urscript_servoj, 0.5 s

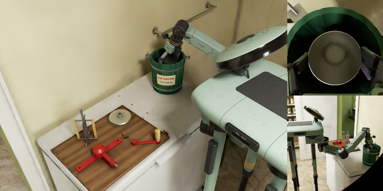R joints 69 98 -62 97 -89 96 25, 764 -176 188, 39 2 -92, 8 -100 2, 109. Torso joints 613. Base. Camera -339 749 1067, 65 -44 -62, -59 -81 -4
servoj([1.2113, 1.7020, -1.0767, 1.6945, -1.5600, 1.6810, 0.4284])
rq_move(24)
set_torso([0.613])
set_base([0.000, 0.000, 0.0000])

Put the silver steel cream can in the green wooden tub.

servoj([1.2117, 1.6854, -1.0994, 1.7065, -1.5711, 1.6723, 0.4331])
rq_move(45)
